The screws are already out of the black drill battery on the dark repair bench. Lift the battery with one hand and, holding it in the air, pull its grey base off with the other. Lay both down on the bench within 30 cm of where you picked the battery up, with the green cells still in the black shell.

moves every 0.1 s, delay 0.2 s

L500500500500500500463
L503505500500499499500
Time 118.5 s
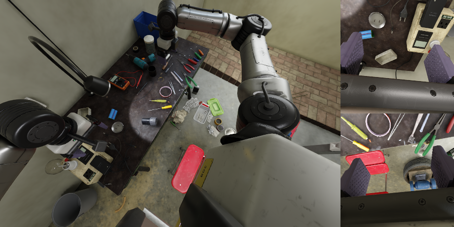C569 R496614370500600500551500586094e577578359 L433600262500600500449500414094e404566187

L508513501499498499500
L516525502499496497500
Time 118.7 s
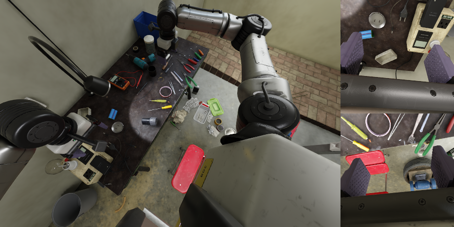C569 R496614370500600500551500586094e577578359 L433600262500600500449500414094e404566187

L524537504499493495500
L529546505498491494500
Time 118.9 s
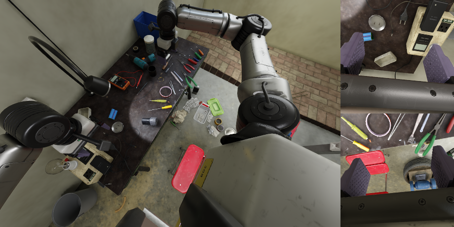C569 R496614370500600500551500586094e577578359 L435604263501600499451500413086e404568188

L531550507498491494500
L531550511498491494500
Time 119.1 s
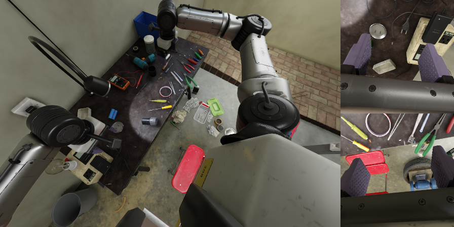C569 R496614370500600500551500586094e577578359 L441612263506600499456501410068e404573189

L531550514498490494500
L530548518498490494500
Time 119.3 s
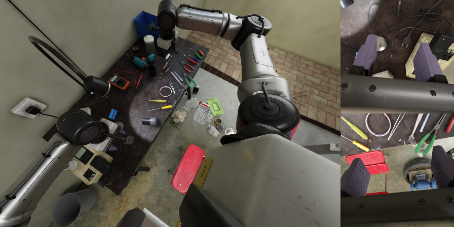C569 R496614370500600500551500586094e577578359 L447623265510599498462502408057e406580192

L530547523499491493500e517531523
L527544529499491493500
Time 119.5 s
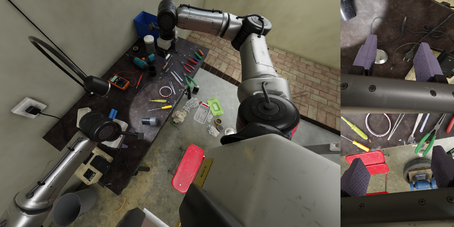C569 R496614370500600500551500586094e577578359 L454633268514599497469501405057e408587196

L524540536498491494500
L520532542498491494500
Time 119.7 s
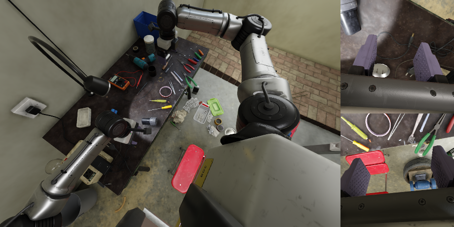C569 R496614370500600500551500586094e576578359 L460643273520598497475502403057e412594201

L516524548499491494500
L509515544499492495500
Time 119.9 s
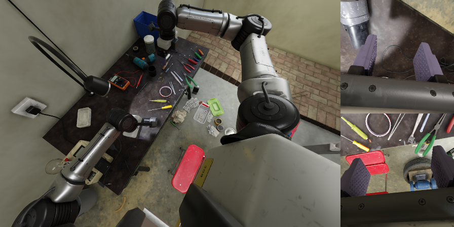C569 R496614370500600500551500586094e577578359 L464651281524597496481501402057e416600208

L504507533499494497500
L501502519500497498500
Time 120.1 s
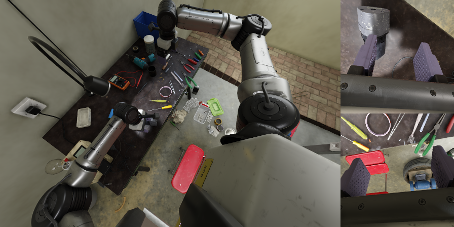C569 R496614370500600500551500586094e576578359 L467656291528596497488500401057e423604215

L499500508
hold
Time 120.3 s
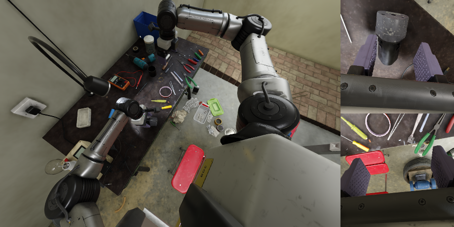C569 R496614370500600500551500586094e576578359 L468657297530595497492499400057e427605220

hold
hold
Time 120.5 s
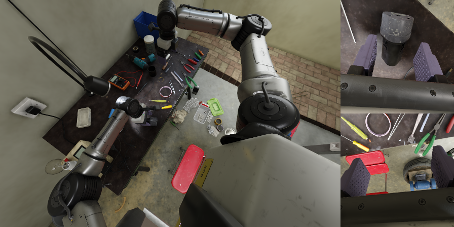C569 R496614370500600500551500586094e577578359 L468657298531595497492500400057e428606222

hold
L496505501
L492512502
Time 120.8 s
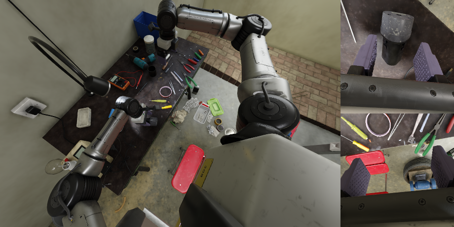C569 R496614370500600500551500586094e577578359 L468657298531595498492500400057e428606222

L489522503500499500500
L490528503
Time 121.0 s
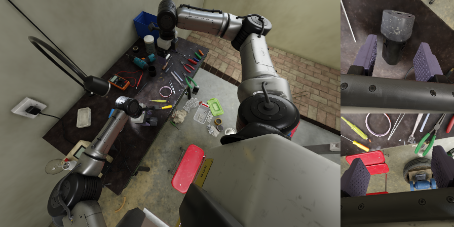C569 R496614370500600500551500586094e577578359 L467658298531595498492500400057e428606222

L493526501
L498518500500500501460e504505501
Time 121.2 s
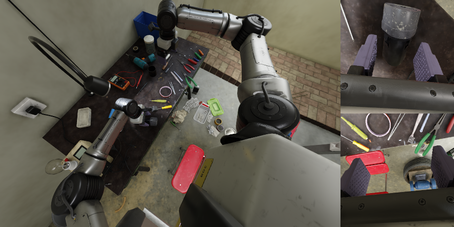C569 R496614370500600500551500586094e577578359 L465663299531595498492500400057e429607222

L499510500500500501460e502501501
L500504501500500500460e501500501
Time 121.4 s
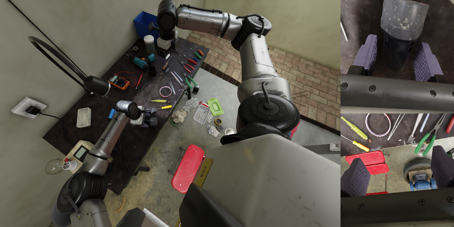C569 R496614370500600500551500586094e577578359 L463668299531595498492500400057e431610222

hold
L500500500500500500460
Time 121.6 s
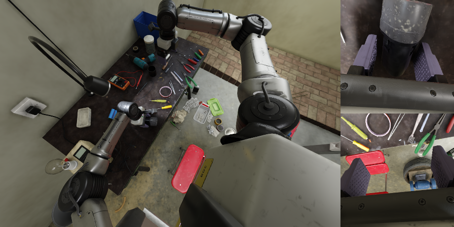C569 R496614370500600500551500586094e577578359 L463670299530595498492500400053e431610222

L500500500500500500460
hold
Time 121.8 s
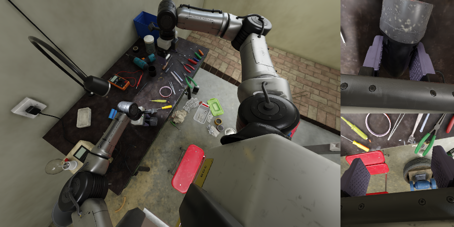C569 R496614370500600500551500586094e577578359 L464670299531595498492500400039e431610222

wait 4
R498502494499501501474 L500499500
R495504487497503503500 L500498500
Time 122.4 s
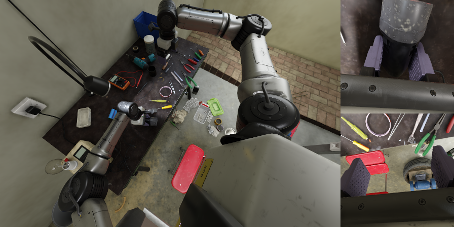C569 R496614370500600500551500586094e577578359 L463670299531595498492500400039e431610222

R491507476493505507500 L500495500501498498500
R488509468490507510500 L500492500501496496500
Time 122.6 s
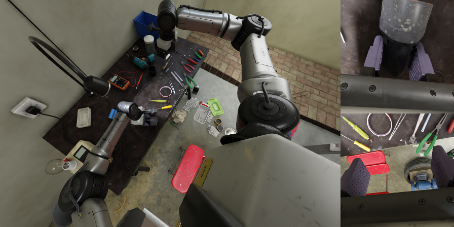C569 R496614368499600499552501586094e577578359 L464670299531595498492500400039e431610222

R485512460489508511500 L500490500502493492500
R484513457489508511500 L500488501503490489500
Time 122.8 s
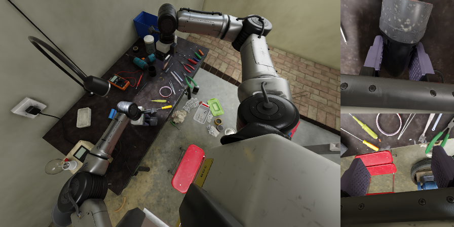C569 R493616363493600494555509583092e577578359 L463669299532595499494501400039e431610222

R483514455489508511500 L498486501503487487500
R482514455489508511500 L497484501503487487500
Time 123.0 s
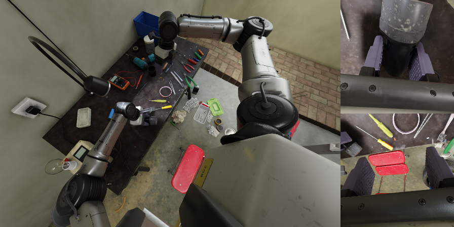C569 R490619354485598487559519578074e578579359 L464667299538592502500503400039e430611220

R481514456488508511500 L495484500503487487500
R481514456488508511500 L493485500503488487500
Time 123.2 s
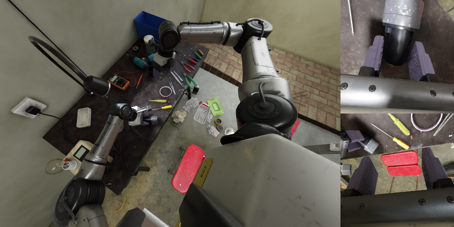C569 R487621345477595481561530573068e579580358 L463663300546588508510504401040e429612217

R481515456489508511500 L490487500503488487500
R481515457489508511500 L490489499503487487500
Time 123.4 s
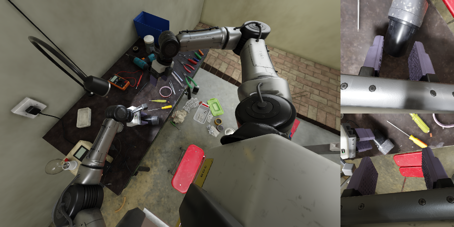C569 R483624336468591474563541567068e579582358 L462660300553584514519505402040e427614213

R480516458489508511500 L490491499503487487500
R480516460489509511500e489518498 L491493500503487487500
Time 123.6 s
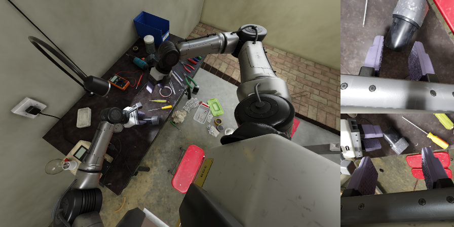C569 R479627327460586470563550559068e578585358 L460657300559578521528505404039e426616210

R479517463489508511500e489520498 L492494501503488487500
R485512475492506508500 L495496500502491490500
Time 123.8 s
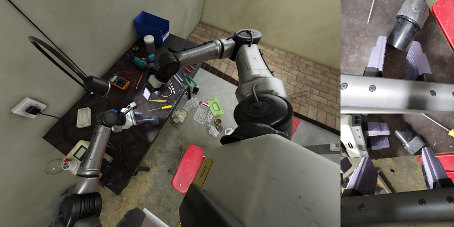C569 R475631318451580466562559551068e576588358 L458656299563572528537504407028e425618206

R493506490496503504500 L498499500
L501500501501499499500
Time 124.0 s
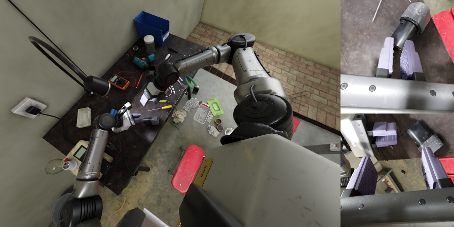C569 R471634311444574463560568543068e574592357 L456654300567565535545502411010e426621202

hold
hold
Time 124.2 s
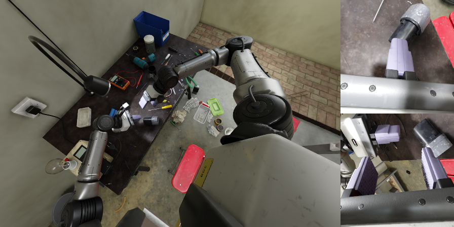C569 R470635310441572462559570540068e573595357 L456654299568564537547501412000e426622201

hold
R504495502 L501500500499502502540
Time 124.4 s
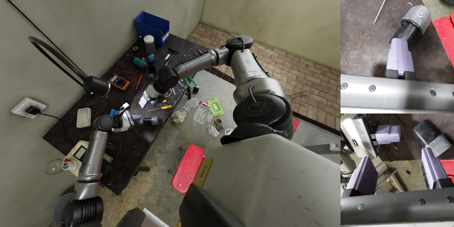C569 R470635310441572462559570541068e573595357 L456654300568564537547502412000e426622201

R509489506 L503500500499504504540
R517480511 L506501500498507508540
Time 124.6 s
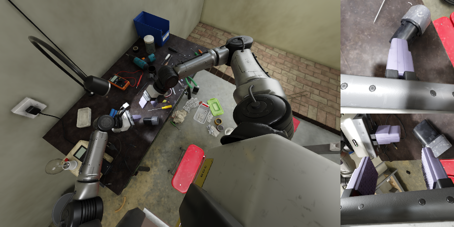C569 R470635310442572462559570541068e573595357 L456654300567564537547502412000e426622201

R522473514 L508502499497510511540
R525469516 L511501500496512514540
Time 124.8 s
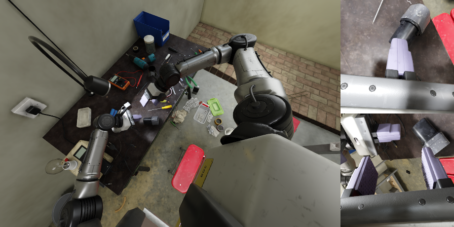C569 R472632312442572463559569541068e575592357 L457654300566567534544503410000e426621202

R525470516 L513500501496512514540
R520476513 L515500501496512514534
